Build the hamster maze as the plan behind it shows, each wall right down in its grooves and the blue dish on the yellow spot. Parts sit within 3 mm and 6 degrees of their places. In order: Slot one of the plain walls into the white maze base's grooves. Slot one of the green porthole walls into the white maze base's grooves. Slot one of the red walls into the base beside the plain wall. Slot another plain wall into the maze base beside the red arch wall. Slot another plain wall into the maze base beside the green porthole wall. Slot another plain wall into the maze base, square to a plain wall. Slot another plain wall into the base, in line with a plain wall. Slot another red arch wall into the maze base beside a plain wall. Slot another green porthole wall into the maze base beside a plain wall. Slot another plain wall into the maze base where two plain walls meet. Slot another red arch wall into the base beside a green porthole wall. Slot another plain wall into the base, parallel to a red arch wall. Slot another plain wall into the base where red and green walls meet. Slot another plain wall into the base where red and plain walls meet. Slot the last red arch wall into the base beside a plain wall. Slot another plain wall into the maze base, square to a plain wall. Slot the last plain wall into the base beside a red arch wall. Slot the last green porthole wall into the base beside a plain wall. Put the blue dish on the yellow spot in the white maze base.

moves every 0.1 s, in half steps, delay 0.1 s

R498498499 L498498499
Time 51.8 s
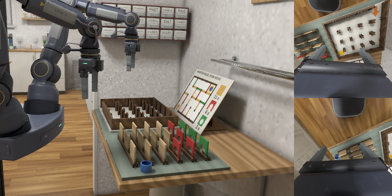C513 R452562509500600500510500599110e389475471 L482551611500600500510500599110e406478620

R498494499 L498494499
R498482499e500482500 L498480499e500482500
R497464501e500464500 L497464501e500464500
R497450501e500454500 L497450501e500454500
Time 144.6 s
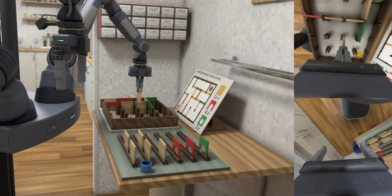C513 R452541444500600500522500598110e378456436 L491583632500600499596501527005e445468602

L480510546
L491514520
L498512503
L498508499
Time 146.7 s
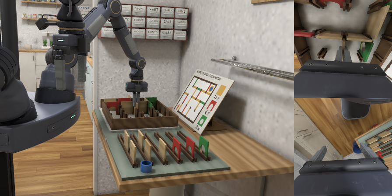C513 R452541444500600500522500598110e378456436 L490605637500600500596500527005e456481611

hold
hold
hold
hold
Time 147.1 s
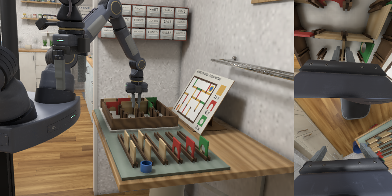C513 R452541444500600500522500598110e378456436 L490605637500600500596500526019e456481611

hold
hold
L497490501500500500508
L497476501
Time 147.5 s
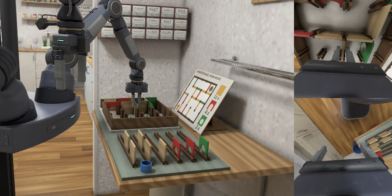C513 R452541444500600500522500598110e378456436 L490605637500600500596500527019e456481611

L499462495
L501452487
L508454470
L518466441
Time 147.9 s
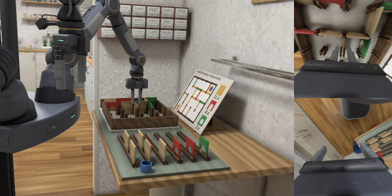C513 R452541444500600500522500598110e378456436 L490597635500600500596500527027e452475607

L527482414
L533492401
L532496398
L533498397
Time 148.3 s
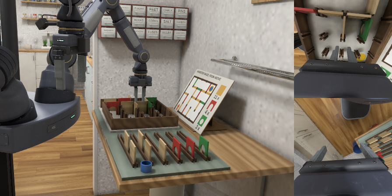C513 R452541443500600500522500598110e378456436 L496594617500600500596500527027e455471599

L533498397
L533500397
L535498398
L532498398
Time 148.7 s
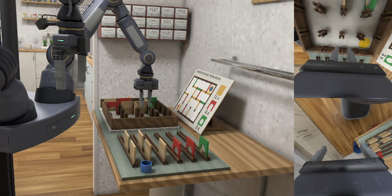C513 R452541443500600500522500598110e378456436 L504594593499600500596500527027e460471589

L533498397
L534500395
L536498396
L536498396
